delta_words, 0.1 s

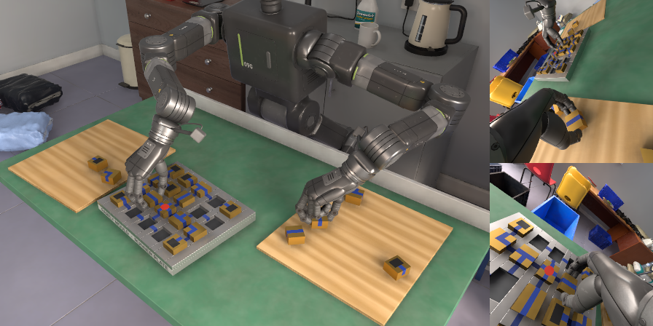R -220 661 825, 0 100 0, -71 0 -70, 36, tips 15 22 124, 23 72 125, 7 72 125, -10 43 56, -22 42 51. L 169 672 767, -1 100 0, 100 1 2, 33, tips 15 -22 124, 24 -70 126, 6 -71 126, -10 -40 66, -22 -39 59. Base. Camera 704, 0 57 82, 100 0 0

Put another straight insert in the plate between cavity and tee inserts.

R down 1 tipaway 0 open 4t500497500i500501500m499501500r500500500l501499500 L right 0 close 18t504460483i497518494m499519492r500500497l501500497 B500500500
